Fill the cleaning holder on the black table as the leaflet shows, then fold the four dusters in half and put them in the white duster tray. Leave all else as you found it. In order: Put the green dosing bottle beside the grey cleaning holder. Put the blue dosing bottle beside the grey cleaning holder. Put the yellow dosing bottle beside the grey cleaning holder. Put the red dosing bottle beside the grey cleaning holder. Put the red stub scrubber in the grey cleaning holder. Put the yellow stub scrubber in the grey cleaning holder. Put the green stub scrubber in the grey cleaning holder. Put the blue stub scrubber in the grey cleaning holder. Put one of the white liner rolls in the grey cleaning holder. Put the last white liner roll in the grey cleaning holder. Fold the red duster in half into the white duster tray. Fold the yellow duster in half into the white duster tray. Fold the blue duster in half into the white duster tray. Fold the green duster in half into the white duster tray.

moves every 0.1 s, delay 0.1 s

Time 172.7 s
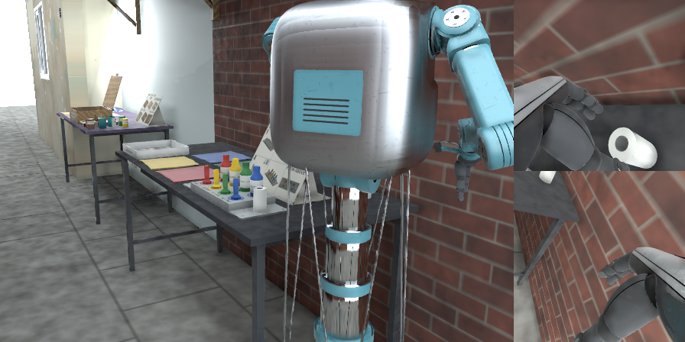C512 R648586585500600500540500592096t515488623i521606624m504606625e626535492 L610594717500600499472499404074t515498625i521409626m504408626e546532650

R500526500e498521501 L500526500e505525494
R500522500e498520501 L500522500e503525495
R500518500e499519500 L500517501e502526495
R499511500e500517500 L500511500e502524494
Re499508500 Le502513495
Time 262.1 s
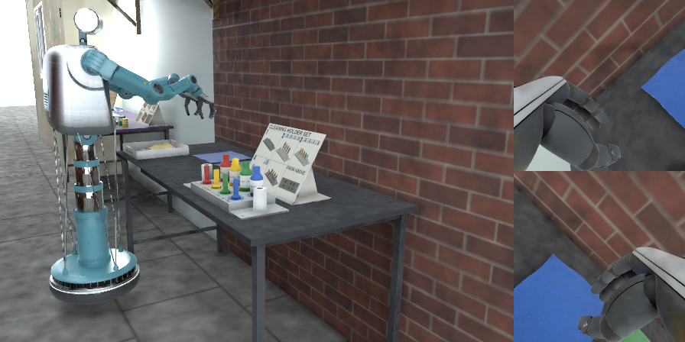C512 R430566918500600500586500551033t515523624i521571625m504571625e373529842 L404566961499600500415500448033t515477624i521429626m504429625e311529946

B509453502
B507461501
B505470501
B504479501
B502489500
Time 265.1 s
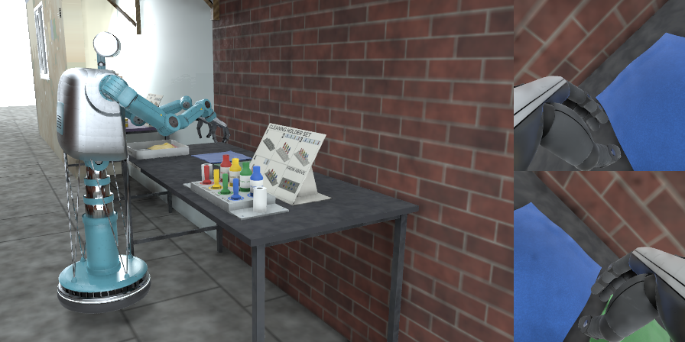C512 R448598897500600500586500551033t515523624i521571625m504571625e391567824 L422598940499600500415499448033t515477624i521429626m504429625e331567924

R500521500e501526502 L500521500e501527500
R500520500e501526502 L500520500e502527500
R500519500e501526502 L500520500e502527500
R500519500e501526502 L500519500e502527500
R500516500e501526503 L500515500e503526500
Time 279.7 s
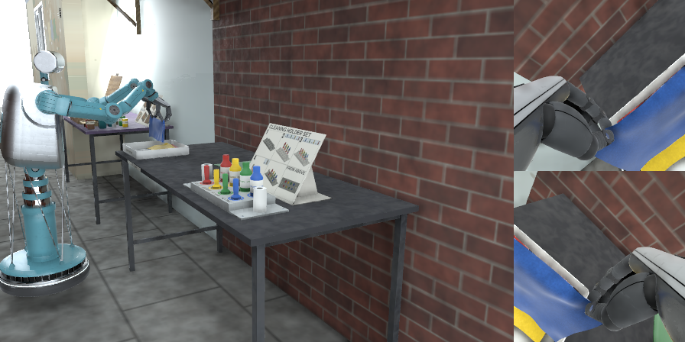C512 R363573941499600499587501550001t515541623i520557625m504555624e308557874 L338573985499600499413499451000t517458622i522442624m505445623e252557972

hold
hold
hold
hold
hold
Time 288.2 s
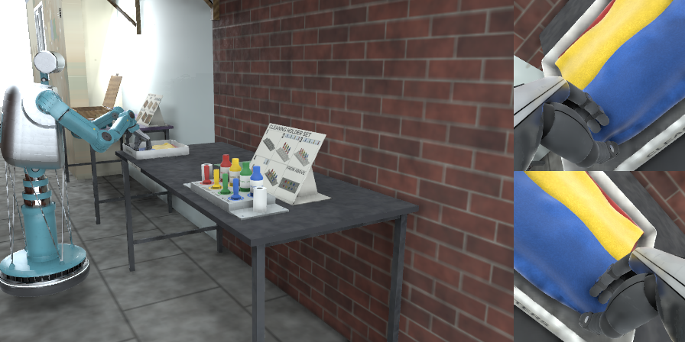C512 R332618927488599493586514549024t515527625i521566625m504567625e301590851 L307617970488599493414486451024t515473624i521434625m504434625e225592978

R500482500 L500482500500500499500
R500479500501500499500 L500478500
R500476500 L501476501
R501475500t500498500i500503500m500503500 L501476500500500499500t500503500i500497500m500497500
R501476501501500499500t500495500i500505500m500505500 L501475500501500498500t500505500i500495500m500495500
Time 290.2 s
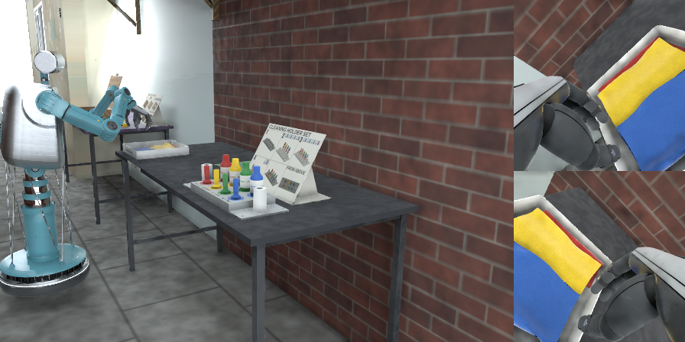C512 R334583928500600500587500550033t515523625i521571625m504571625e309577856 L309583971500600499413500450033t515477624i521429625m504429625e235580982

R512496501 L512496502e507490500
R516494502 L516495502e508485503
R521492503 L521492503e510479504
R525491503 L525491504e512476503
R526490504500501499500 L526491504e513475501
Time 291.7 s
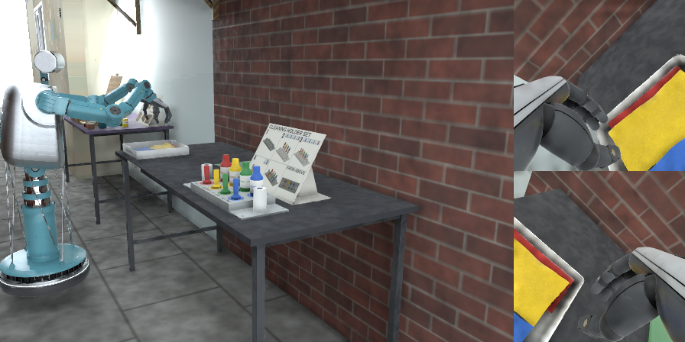C512 R362573932500600500587500549033t515523625i521571625m504571625e314559861 L337573976500600500413500450033t515477624i521429625m504429625e250554977

hold
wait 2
B501498500
B503494500
B506488500
B508482500
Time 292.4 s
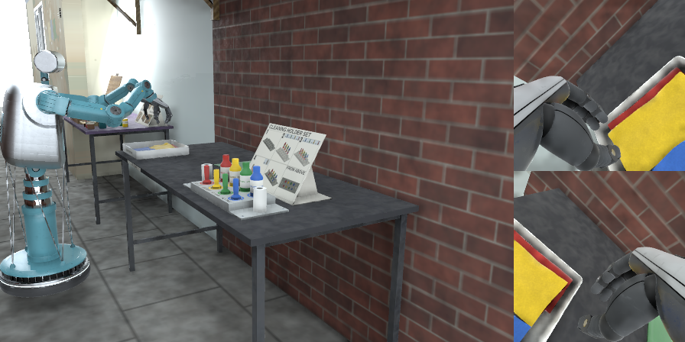C512 R363573931500600500587500549033t515523625i521571625m504571625e315559860 L338573975500600500413501450033t515477624i521429625m504429625e251554977

B511476500
B514470500
B517464500
B519460499
L501500499 B521455499
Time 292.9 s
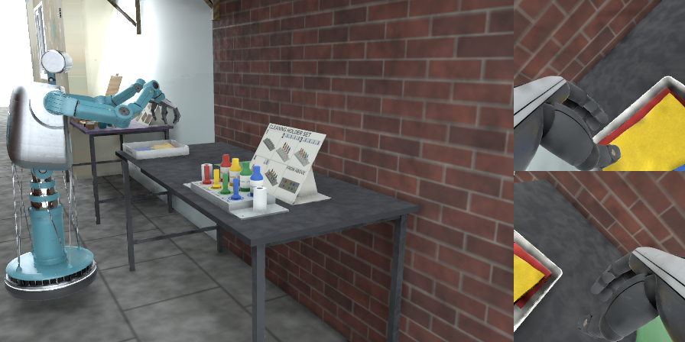C512 R378573921500600500587500549033t515523625i521571625m504571625e329559851 L353573964500600500413500450033t515477624i521429625m504429625e264554967

B523451500
B525448500
B526444499
B527441499
B528440500
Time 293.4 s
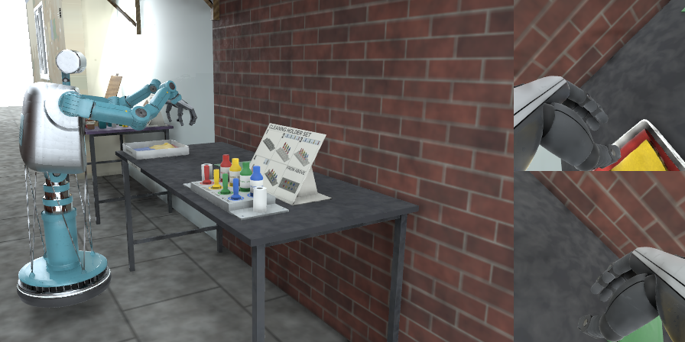C512 R404573902500600500587500549033t515523625i521571625m504571625e354559833 L380573945500600500413500451033t515477624i521429625m504429625e290554949

B529438500
B530437500
B530437499
B530437499
B529438500
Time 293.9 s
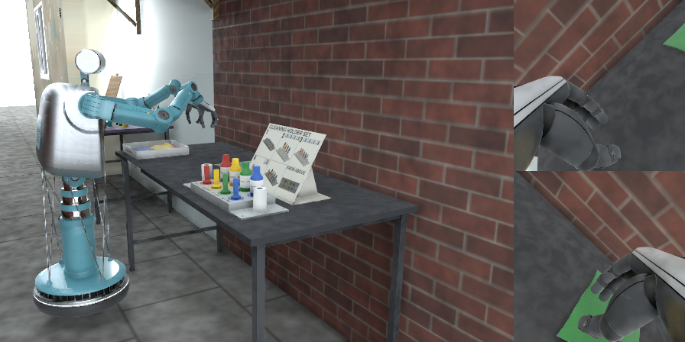C512 R437574879500600500587500548033t515523625i521571625m504571625e386559810 L412573922500600500413500451033t515477624i521429625m504429625e322554927

B528440500
B527442499
B526444499
B525448500
B523452500
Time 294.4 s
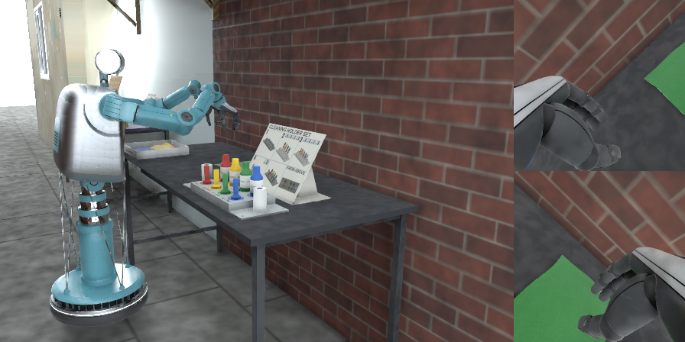C512 R466574857500600500588500548033t515523625i521571625m504571625e416559788 L442573901500600500413500451033t515477624i521429625m504429625e352554905

B521456500
B518460500
B516465499
B514471499
B511477500
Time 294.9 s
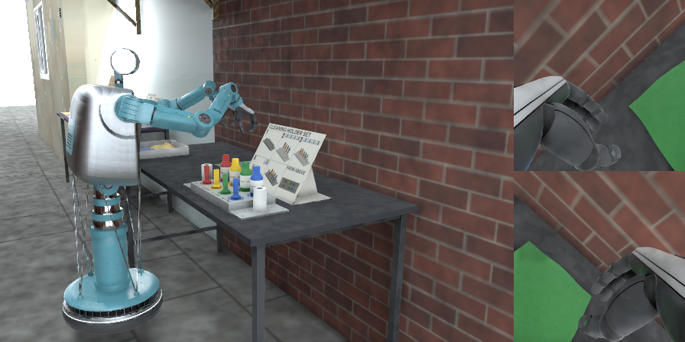C512 R487574842500600500588500548033t515523625i521571625m504571625e437559773 L463573886500600500413500451033t515477624i521429625m504429625e374554889

B508483500
B505489500
B503494500
hold
hold
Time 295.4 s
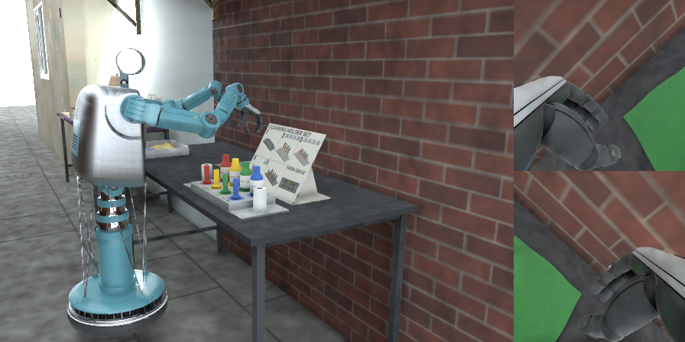C512 R493574838500600500588500548033t515523625i521571625m504571625e445559767 L469573882500600500413500451033t515477624i521429625m504429625e382554884

hold
hold
hold
R501503500 L501503500
R501507500 L502507500
R503513499 L503513500
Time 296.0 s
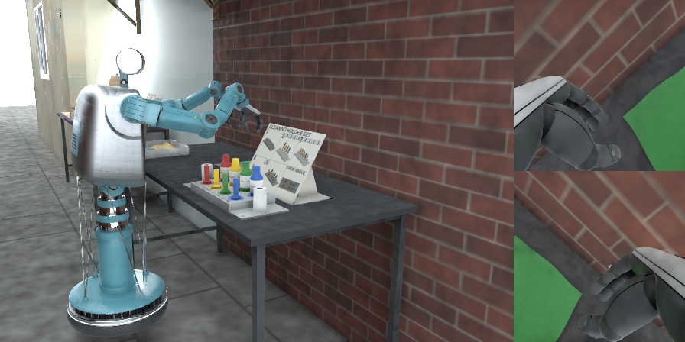C512 R493574838500600500588500548033t515523625i521571625m504571625e445559767 L469574882500600500413500451033t515477624i521429625m504429625e382555884

R504517499 L504517500
R505522499 L506522500
R505525500 L507525499500501500500
R506527500 L507527499
R506527499500501500500 L507527500
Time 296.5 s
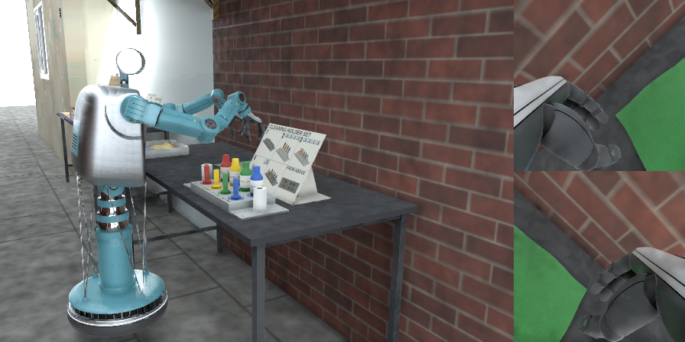C512 R496585838500600500588500548033t515523625i521571625m504571625e444564766 L472585882500600500412500452033t515477624i521429625m504429625e382559882

R506527499 L508527500
R506527499 L507527499500501500500
R505527500 L506526500
R503527500 L505527500
R502527500 L503527500
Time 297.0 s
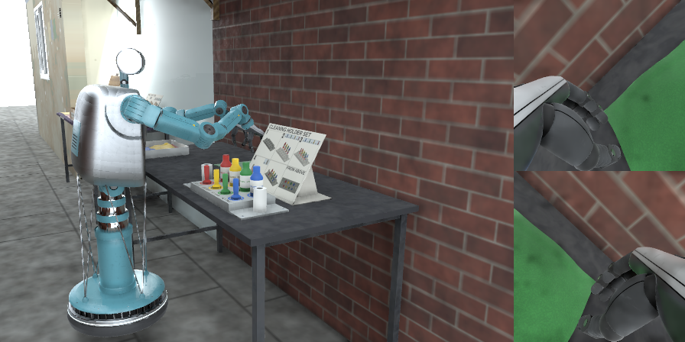C512 R499600837500600499588500547033t515523625i521571625m504571625e442570765 L476600882500600500412500453033t515477624i521429625m504429625e382563878

R501527500 L502527500
R501527500 L501528500
R500527499 L500527500
R500524499 L500524500
R500520500 L500519500
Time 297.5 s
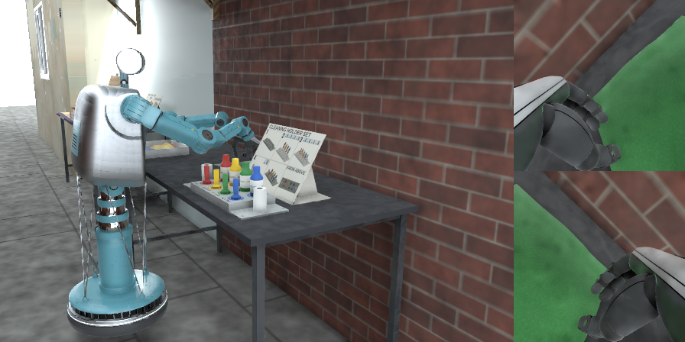C512 R499615837500600500588500547033t515523625i521571625m504571625e439576765 L476615882500600500412500453033t515477624i521429625m504429625e382568875

R500514501 L499514500
R499509500 L500510500
R500504500
hold
hold
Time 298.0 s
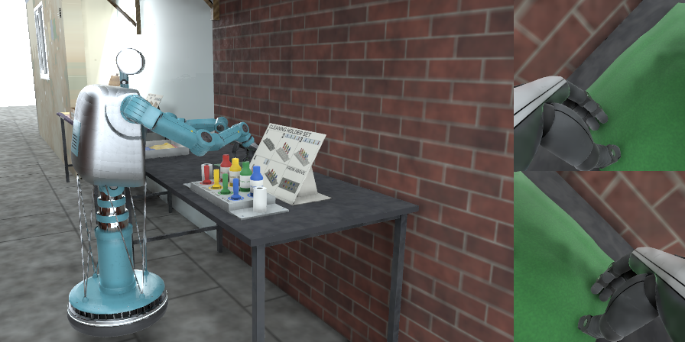C512 R499621837500600500588500547033t515523625i521571625m504571625e438578765 L476620882500600500412500453033t515477624i521429625m504429625e382570873

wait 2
L500500500
R500502500 L500502500
R500503500 L500503500
R499504500 L500504500
R500504500 L500504500
R500504500 L500504500
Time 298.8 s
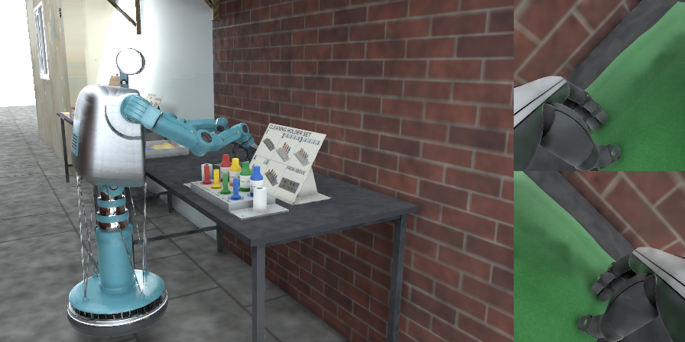C512 R499622837500600500588500547033t515523625i521571625m504571625e438578765 L477621882500600500412500453033t515477624i521429625m504429625e382571873

R500504500 L500504500
R500505500 L500504500
L500505500
hold
R500505500
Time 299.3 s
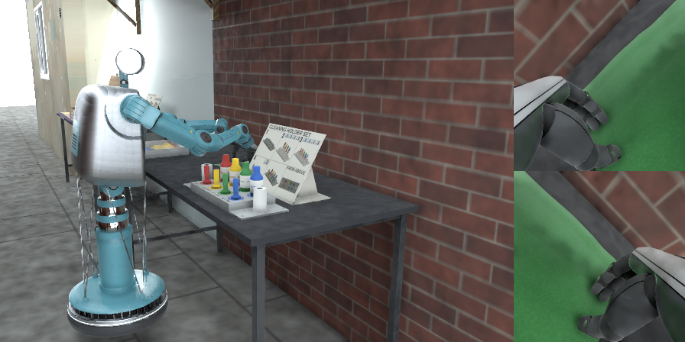C512 R499622837500600500588500547033t515523625i521571625m504571625e437578765 L477622882501600501412501453033t515478624i521429625m504429625e382571872

Lm500499501
Ri501500500 Li500499500
hold
Lt501499500
Ri500501500m500501500
Rm500501500
Rt500504500i500498501m500498501 Lt501497500i500501500m500502500
Rt501506499i500497500m500499500 L500505500t501495500i500502500
Rt501517496i500491498m500495499 Lt502485497i500509499m500505499
Rt502526492i499484495m500491497 Lt503475493i500515496m500508497
Rt502524493 Lt503473491i500516495m500510497
R499505499t502516494i500489496m500493498 Lt502481493i499512496m500509497
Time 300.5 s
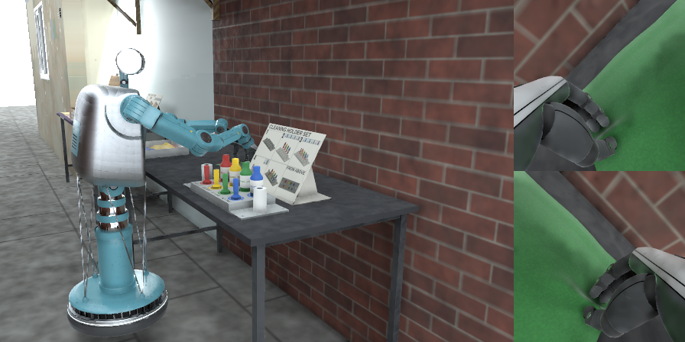C512 R499623838500600500588500547008t516540620i521560623m504566624e437579765 L477623882500600501412501453010t516462621i521439623m504434624e382571872

Rt501510497i500492498m500494499 L498503500t501491497i499508498m500507499
R499504499t501509497 L498504500t501491497
Rt500507498i500493499 Lt501493498i500508498
R499505499t500504499i500494499m500498500 Lt500496499i500506499m500502500
Rt500500501i500497500m500499501 L499506501t500500501i500503500m500501501
Rt499498501i500498500 Lt499503501i500502500m500500501
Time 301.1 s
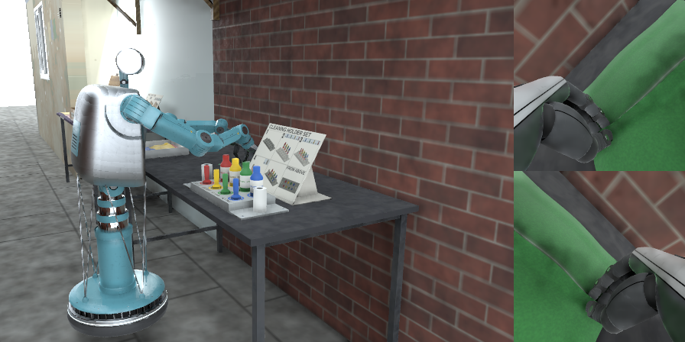C512 R499623838501600500588499547003t517542621i521559624m504561623e437579765 L477623882501600501412501453002t517458621i521441624m504440623e382571872

L498506500t499501501i500502500m500501501
Rt500501500i500497499m500498500
R499506499t500503499i500496499m500498500 Lt500498500i500504499
Rt501511496i500491497m500495499 Lt501490497i500509498m500504499
Rt501516494i499487496m501494498 Lt502484494i500513496m501507498
Rt501516493i499487495 L498506500t502484493i500513495
Rt501516493m501494498 L498506500t501483493i499514495m500507498
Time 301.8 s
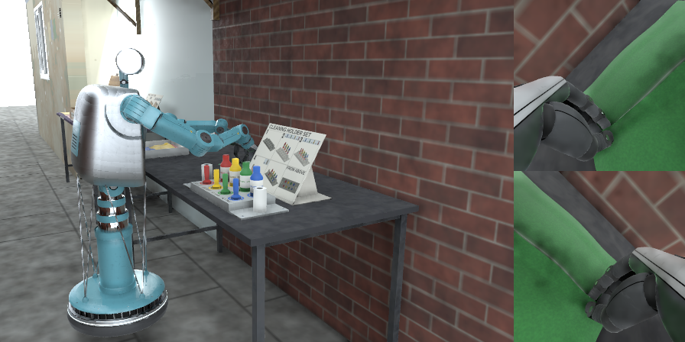C512 R499623838501600500588499547002t516542622i521558624m504560624e437579765 L477623882501600501412501453001t516458622i521442624m504442624e382571872

Rt502517493i500486495m500494498
hold
Rm500494498 Lt502482492i499515494m501507497
Ri499485495m500494498
Rt501518492
Ri499485494m500493497 Lt502482492
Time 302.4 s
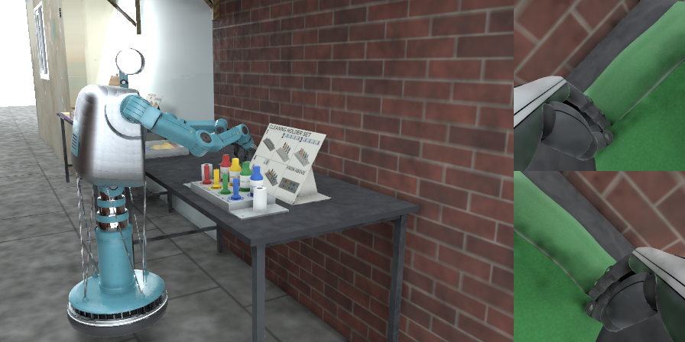C512 R499623838501600500588499547002t517542622i521558625m504558624e437579765 L477623881501600501412501453000t516458622i520442624m505445624e382571872

Ri499485494 L498506501
R499505499 L498504501
R499503499 L498502501
R499499499 L498498501e500496505
R499494499 L498493501i500516494e500494507
R500488499 L499488501e500494506
R500484500 L500484501e501494505
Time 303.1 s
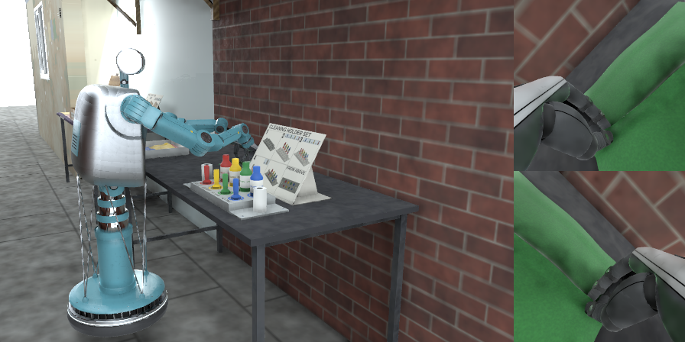C512 R499621838500600500588500547001t517541622i521558625m504557624e438578765 L476621882500600500412500453000t516458622i520442625m505445624e382570874

R500482500 L500482501t502481492
R500482500 L500482501499500501500
R501482499 L500482500
R501482499 L500482500m500506497
R500482500 L500482501
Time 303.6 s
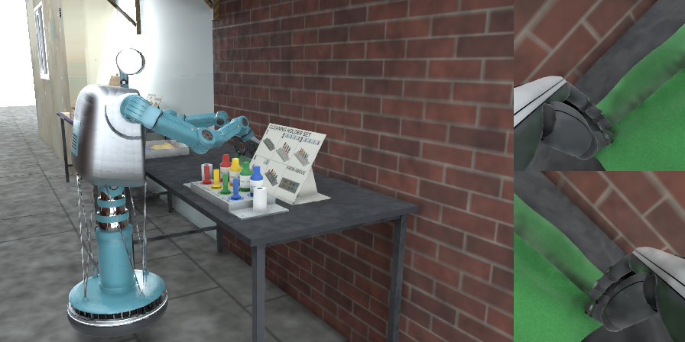C512 R499612837500600500588500547001t517541622i521558625m504557624e439575765 L476612882499600500412499453000t516458622i520442625m505445624e382566876

R500482500500500501500 L500481501i500517493
R500481500 L499482501m500507497
R500482500 L500482500
R500483500 L500482501t502480491
R501482500 L500482500
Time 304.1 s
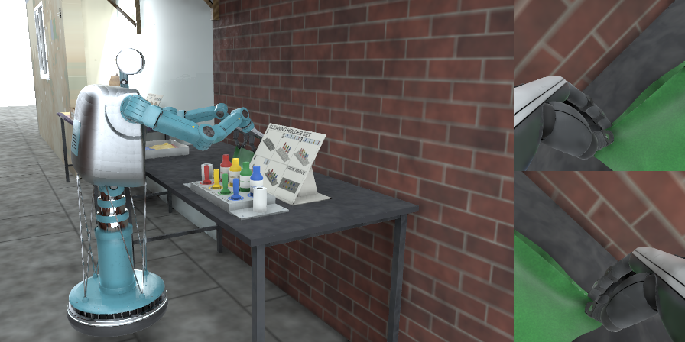C512 R499602837499600500588501547001t517541622i521558625m504557624e441571765 L476602882499600500412499452000t517458623i521442625m504445624e383563878

R500481501 L499482501
R499482502 L499482502
R498482503 L497482504
R497483505 L496483505
R496483507 L496483505
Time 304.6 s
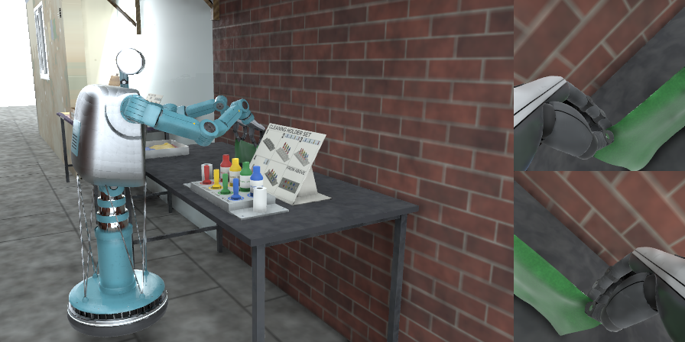C512 R499592838499600500588501547001t517541622i521558625m504557624e443567767 L476592883499600500412499452000t517458623i521442625m504445624e383559879

R496484507 L495484506500499501500
R496484507 L495484507
R496484508 L495484507
R496484508499499500500 L495484507
R496484507 L494484507
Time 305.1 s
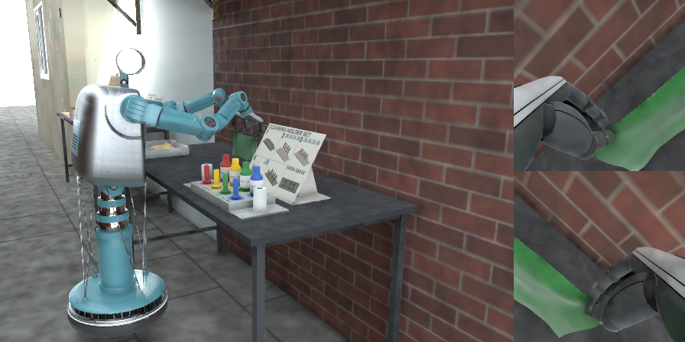C512 R497583842499600500588501547001t517541622i521558625m504557624e443561771 L473583886499600500412499452000t517458623i521442625m504445624e383555882

R496485507 L495484507500499500500
R496486507 L495485507
R497487506 L496488505
R498490505 L497490504
R499493503 L498493503
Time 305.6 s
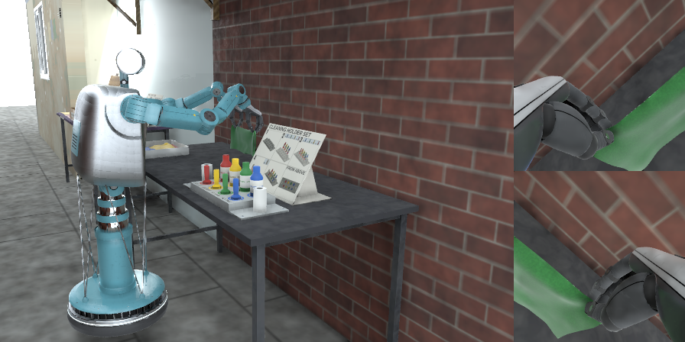C512 R494575846499600499588501548001t517541622i521558625m504557624e442556776 L470575890499600499413499451000t517458623i521442625m504445624e382552885

R499496502 L498495502
R499498501
hold
hold
hold
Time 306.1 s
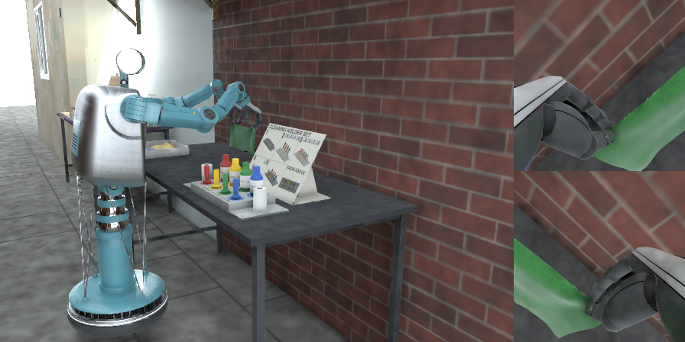C512 R494573847499600499588501548001t517541622i521558625m504557624e442554777 L470572891499600499413499451000t517458623i521442625m504445624e381551886

hold
hold
hold
hold
hold
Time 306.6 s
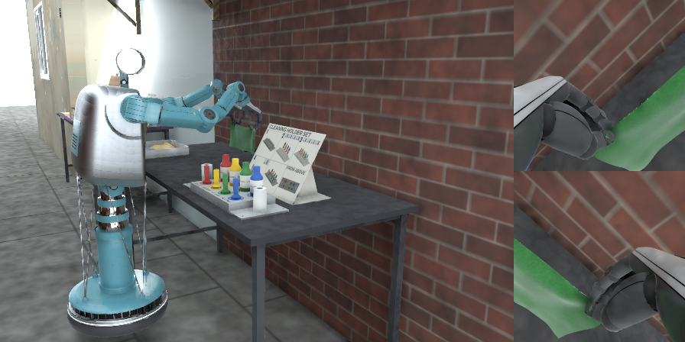C512 R494573847499600499588501548001t517541622i521558625m504557624e442554777 L470572891499600499413499451000t517458623i521442625m504445624e381551886

B499502500
B497507500
B494513500
R499499501500499500500 B491520500
B488526500
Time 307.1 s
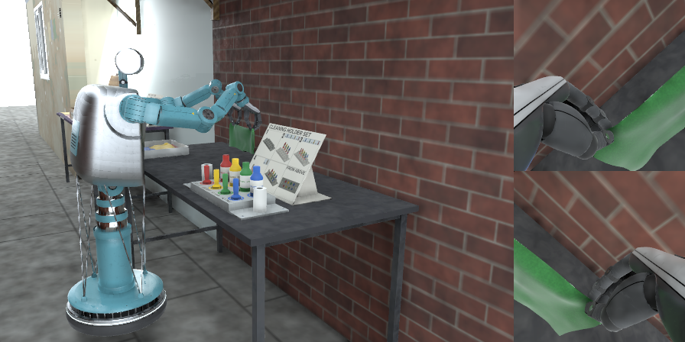C512 R492573849499600499588501548001t517541622i521558625m504557624e439554779 L467573892499600500413498451000t517458623i521442625m504445624e379551888

B486531500
B483536501
B481541501
B479545500
B477549500
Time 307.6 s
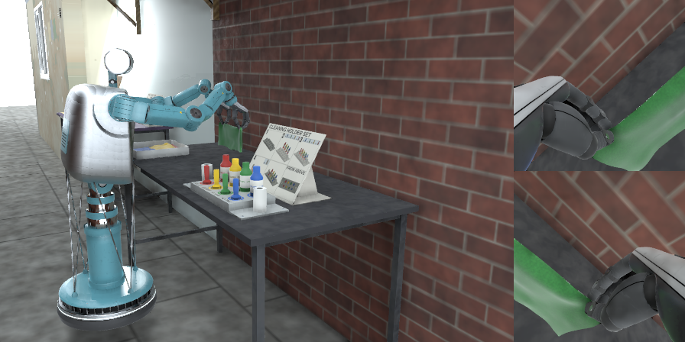C512 R475573861499600499587501549001t517541622i521558625m504557624e423554791 L450572904499600500413499451000t517458623i521442625m504445624e362551900

B476553501
B474557501
B473559500
B472561500
B471562501
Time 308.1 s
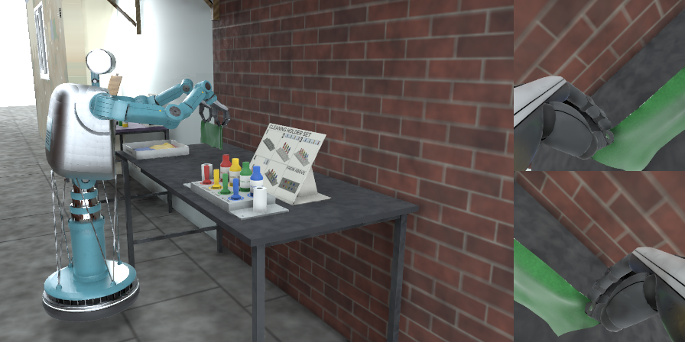C512 R447573881499600499587501549001t517541622i521558625m504557624e396554811 L423572925499600499413499451000t517458623i521442625m504445624e335551919

B471563501
B471564500
B471564500
B471562501
B472561501
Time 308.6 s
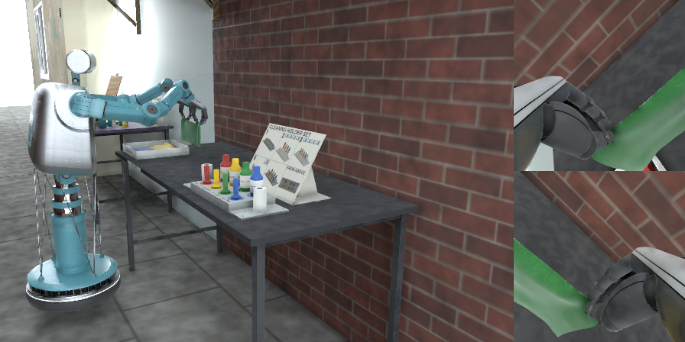C512 R416573904499600499587501549001t517541622i521558625m504557624e364554834 L391572948499600499413499451000t517458623i521442625m504445624e303551943

B473559500
B474556500
B476553501
B477549501
B479545500
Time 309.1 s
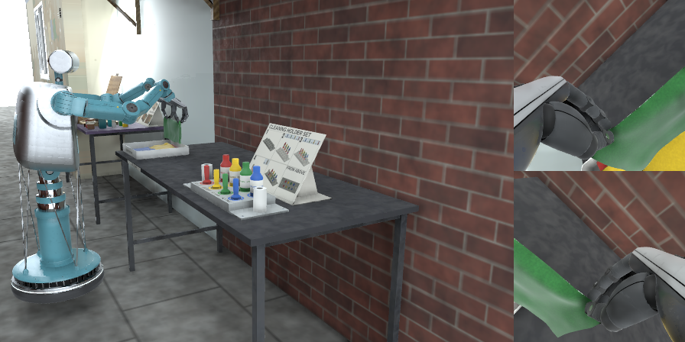C512 R386572926499600499587501550001t517541622i521558625m504557624e335554855 L361572969499600499413499450000t517458623i521442625m504445624e273551964

Rt501519492 B481541500
B484536500
B486531500
Ri499484494 B489525500
B491519500
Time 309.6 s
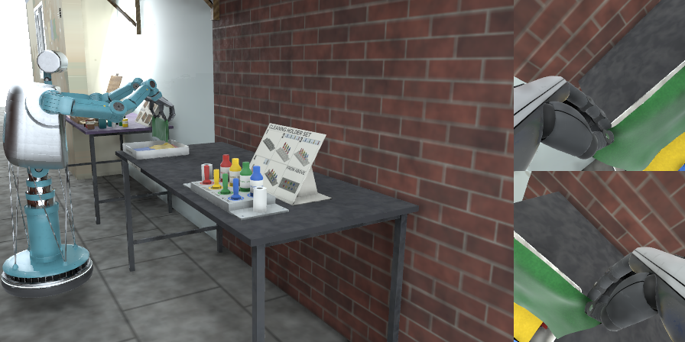C512 R366572940499600499587501550001t517542622i521558625m504557624e315554869 L342572983499600499413499450000t517458623i521442625m504445624e254551978

Rt501519491m500493497 B494513500
B497507500
Rt501520491
hold
hold
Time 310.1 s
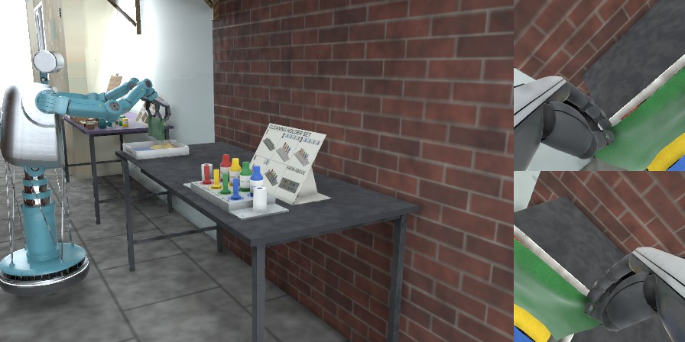C512 R361572944499600499587501550001t517541622i521558625m504556624e309554873 L336572987499600499413499450000t517458623i521442625m504445624e248551982

Ri499483493
hold
hold
hold
hold
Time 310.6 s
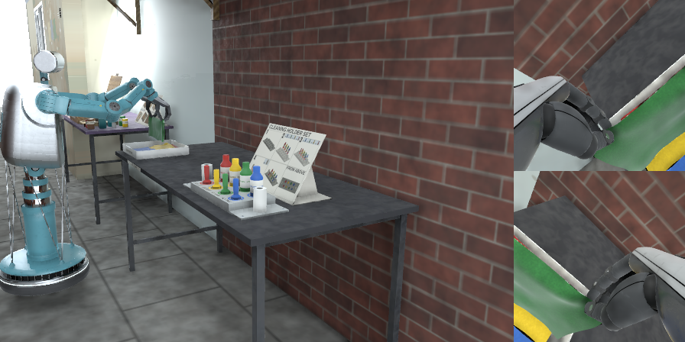C512 R361573944499600499587501550001t517541623i522558625m504556624e310554873 L336572987499600499413499450000t517458623i521442625m504445624e248551982

hold
hold
hold
hold
hold
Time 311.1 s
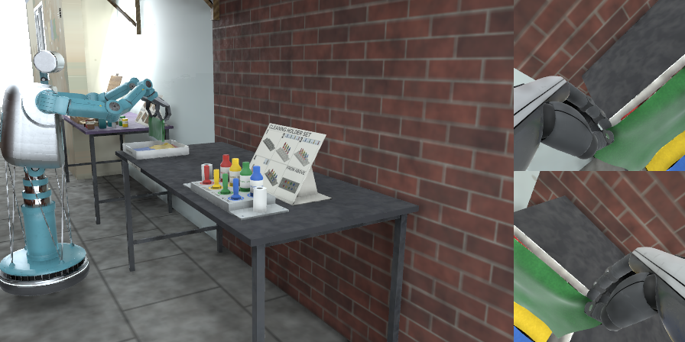C512 R361573944499600499587501550001t517541623i522558625m504556624e310554873 L336572987499600499413499450000t517458623i521442625m504445624e248551982

hold
hold
hold
hold
hold
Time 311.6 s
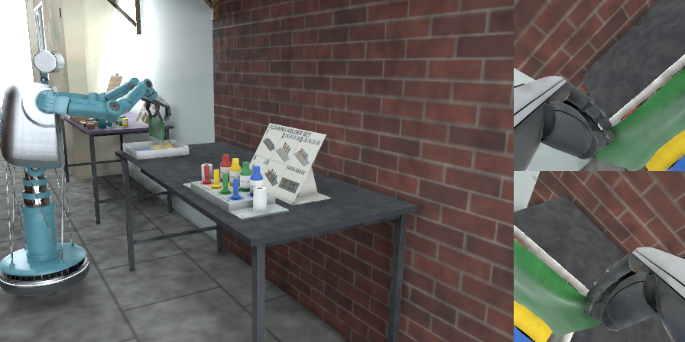C512 R361573944499600499587501550001t517541623i522558625m504556624e310554873 L336572987499600499413499450000t517458623i521442625m504445624e248551982

hold
hold
hold
hold
hold
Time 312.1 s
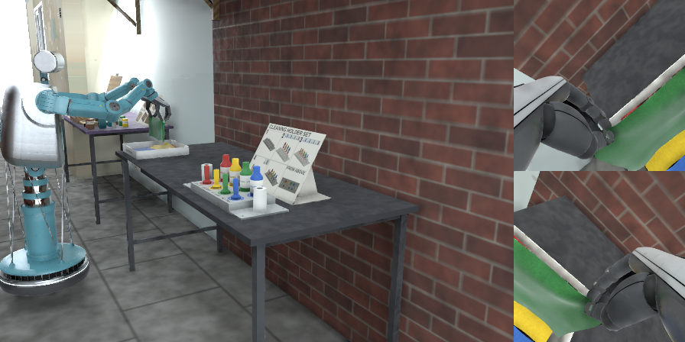C512 R361573944499600499587501550001t517541623i522558625m504556624e310554873 L336572987499600499413499450000t517458623i521442625m504445624e248551982

hold
hold
hold
hold
hold
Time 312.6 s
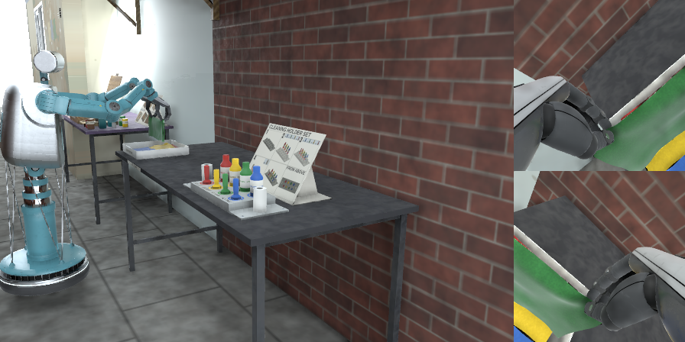C512 R361573944499600499587501550001t517541623i522558625m504556624e310554873 L336572987499600499413499450000t517458623i521442625m504445624e248551982

hold
hold
hold
hold
hold
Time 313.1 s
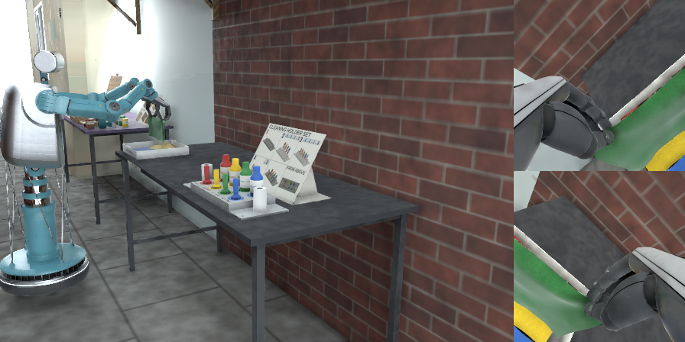C512 R361573944499600499587501550001t517541623i522558625m504556624e310554873 L336572987499600499413499450000t517458623i521442625m504445624e248551982

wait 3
R499502500 L500502500
R499503499 L499503499
R499506499 L498506499
R498508499 L498508498
R497511498 L497511498500500499500
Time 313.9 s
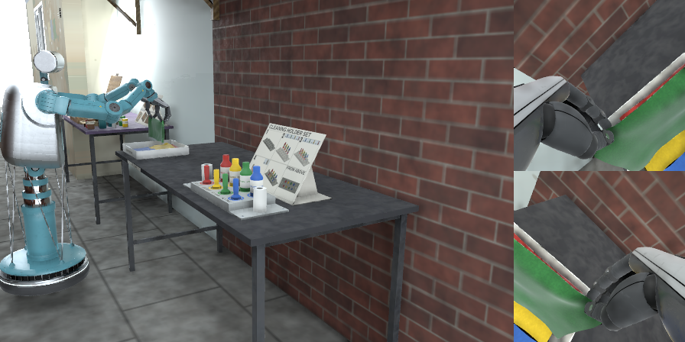C512 R360574944499600499587501550001t517541623i522558625m504556624e310555873 L336574987499600499413499450000t517458623i521442625m504445624e248552982

R496513497501500499500 L496513497
R495515498 L496514497
R496515498 L497515498
R497515498 L497516498
R497515498 L497516497
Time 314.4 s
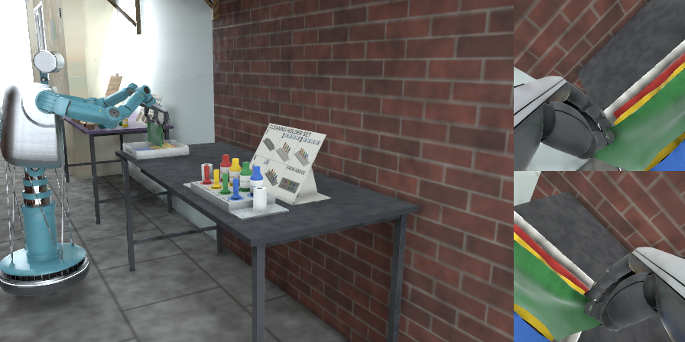C512 R358582942500600500587500550001t517541623i522558625m504556624e309562870 L334582986500600500413499450000t517458623i521442625m504445624e245558983

R495514498 L496515497
R494515497 L494514497
R492513496500500501500 L492513496
R491512495 L491511495
R490510494499500501500 L490510494500500501500
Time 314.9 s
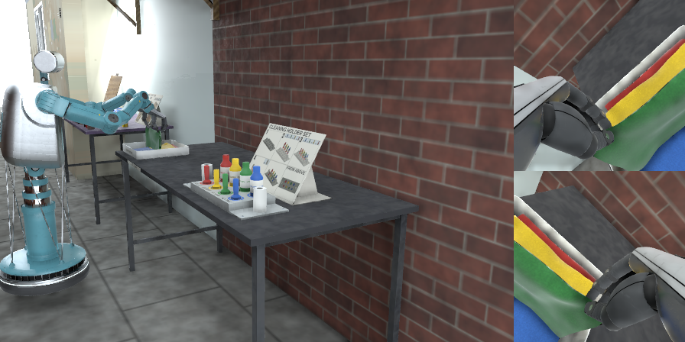C512 R355589941499600500587500550001t517541623i522558625m504556624e308568867 L331589984500600500413500450000t517458623i521442625m504445624e242565985

R490510494 L490510494
R490510494499500501500 L489511495499500501500
R490510494 L489510495499500502500
R490511494499500502500 L490510494499500502500
R490511494 L490511494
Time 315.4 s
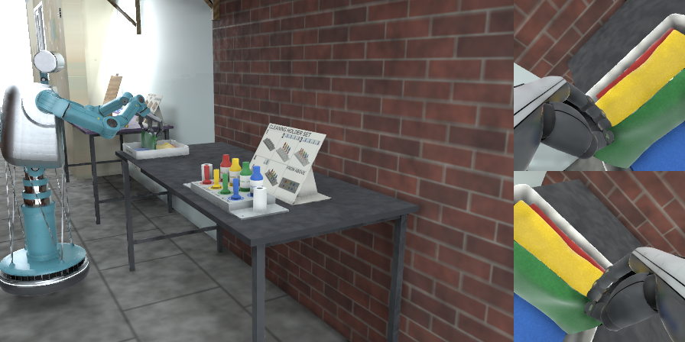C512 R350595937498600499587502550001t517541623i522558625m504556624e307574863 L325595980498600499413497450000t517458623i521442625m504445624e238570986

R490511495 L490512495499500501500
R490511495499500501500 L490511495
R490511494499500502500 L491511494499500502500
R490511494 L491511494
R491511495499500502500 L490511494499500502500
